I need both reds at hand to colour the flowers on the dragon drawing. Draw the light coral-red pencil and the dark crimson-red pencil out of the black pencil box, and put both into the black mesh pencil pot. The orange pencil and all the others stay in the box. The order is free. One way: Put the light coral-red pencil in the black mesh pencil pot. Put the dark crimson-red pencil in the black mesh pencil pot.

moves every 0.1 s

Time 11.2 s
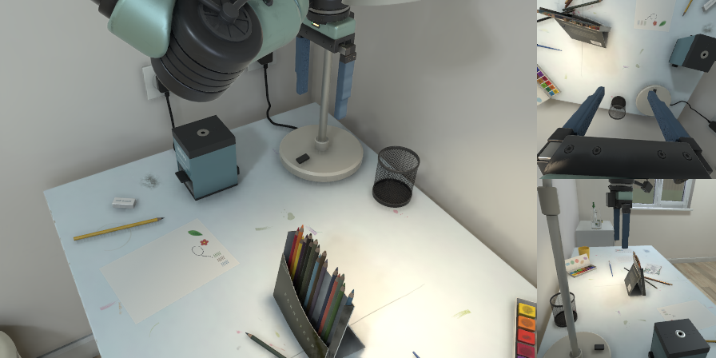C541 R521612422500600500440500580080e487553355

R500500500500500500460
R497502497500498500460
R492504493500495500460
R484508486500491500460
R476512479500486501473
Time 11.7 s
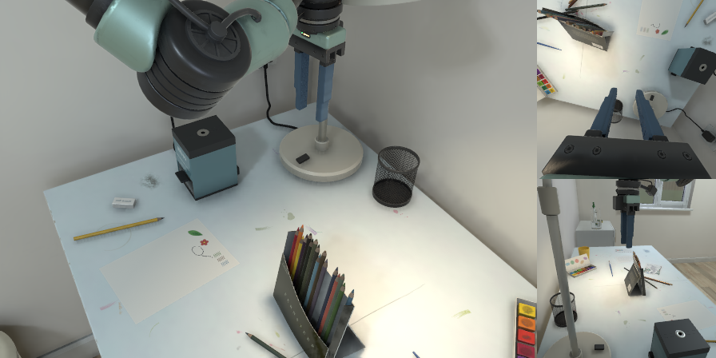C541 R518614419500600500434500575034e484555351

R472514476500482501500
R471515475500481501500e482506471
R473514474500482501500e483502471
R478513474500482501500e484499472
R484513474500482501500e487495474
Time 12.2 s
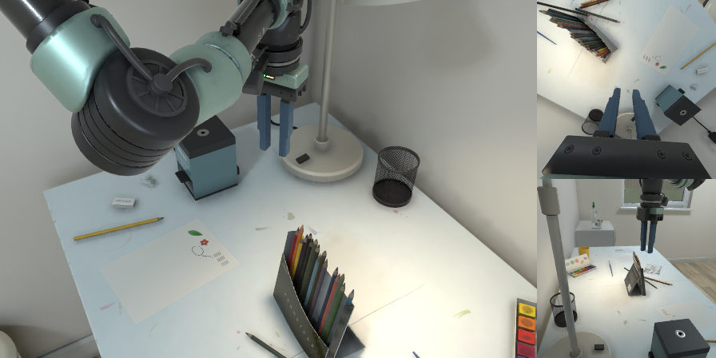C541 R502622403499600500411499545022e474558335

R489512473500482501500
R495511472499482501500
R501509473499482501500
R507508472500482501500
R512508471500482501500
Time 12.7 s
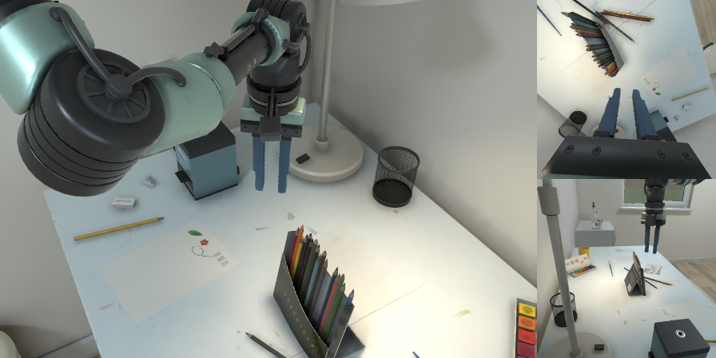C541 R502628388497600499401497512022e470552323

R518507471500481501500
R524505472500481500500
R527505472500482500500
R528506472500482501500
R528507473500481501500
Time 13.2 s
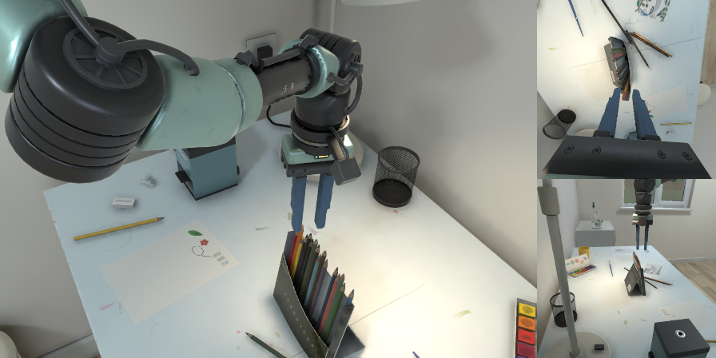C541 R516631372496600499403496476022e472544318

R527508474500481500500
R521509479500484500500
R513510486500488500500
R507507493500492500500
hold
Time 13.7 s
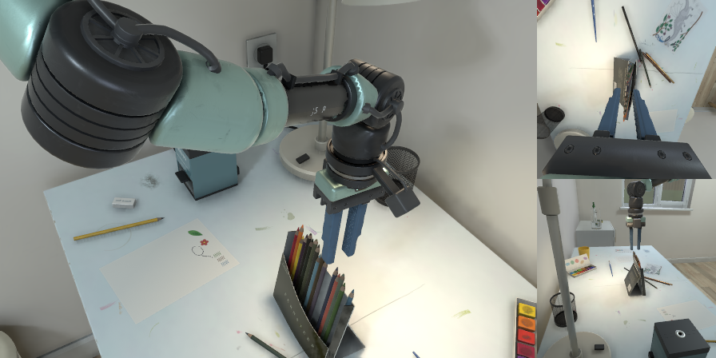C541 R524635364496600498411495454022e475542320

R500501500
hold
R500500500500500500492
R500502500499500501500
R500504500498500504500
R499509500497500507500
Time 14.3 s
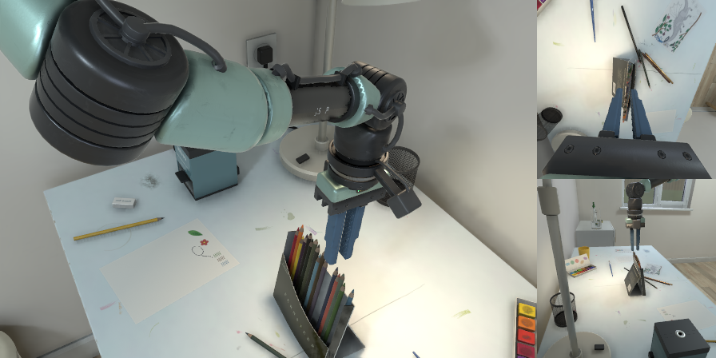C541 R524636364493600497411492454014e476542321

R498515500496500509500
R497516499496500507500
R498513499
R499508499
hold
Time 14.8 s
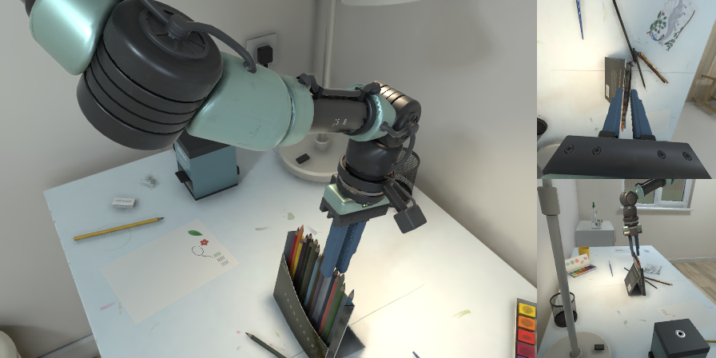C541 R523643363484598492413482455014e480546329

R500500500
R500500500500500500493
hold
hold
hold
hold
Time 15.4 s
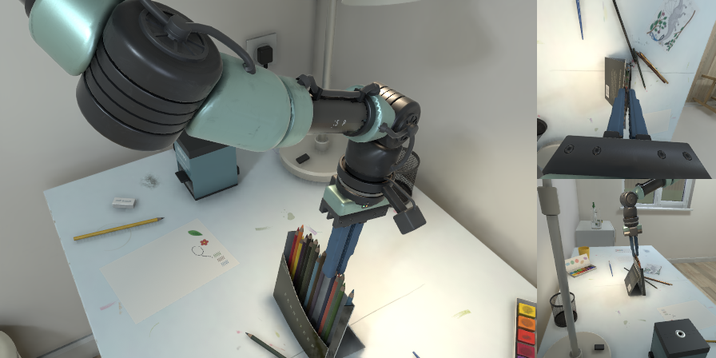C541 R523644363484598492413482455006e480546329

hold
R499499503
R498498505
R497499506
R497500506
R497501505
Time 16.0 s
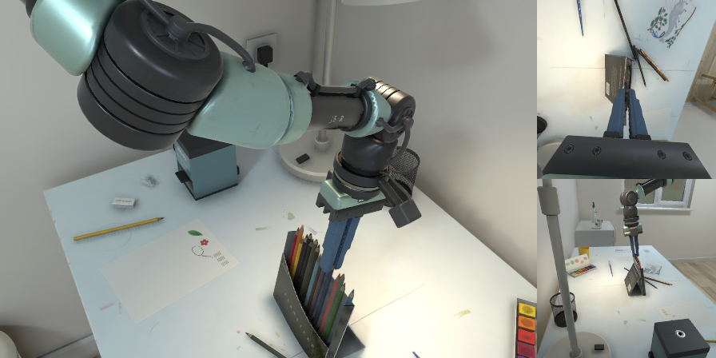C541 R522643366484598492413482455006e480546329

R498500503500500500508
R499500501
hold
hold
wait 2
R502502496
